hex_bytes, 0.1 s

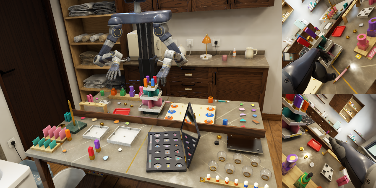R -241 589 1604, -5 94 -33, -11 -33 -94, 30, tips 56 104 74, 27 144 97, 4 153 102, -17 144 97, -40 123 85. L 92 620 1511, 2 100 -3, 66 1 76, 47, tips 15 -16 125, 24 -77 126, 6 -77 126, -10 -40 66, -22 -39 60. Base. Camera 752, -4 40 91, 100 9 0

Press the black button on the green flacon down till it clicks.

85584483B7A37C78A5B08800800800800800800800800800800800800800800800800800800800800800830800800800800800800800800800800800800800800800800800800
